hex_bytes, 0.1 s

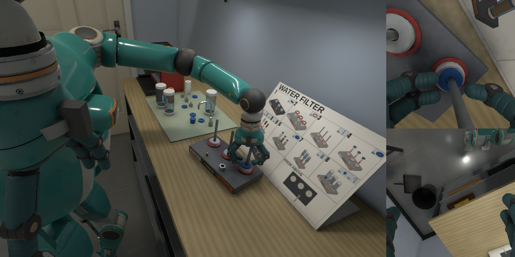R -132 221 163, 0 100 0, 4 0 100, 126, tips 0 -75 146, 12 74 147, -12 74 147. L 206 508 554, 10 99 -3, 96 -11 -27, 27, tips 0 25 130, 12 -21 131, -12 -19 131. Base. Camera 571, 3 56 83, 100 -5 0

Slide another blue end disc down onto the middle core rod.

800800800800800800000800800800800800800800800800800800800800800800B91800800800800800800800800800800800800
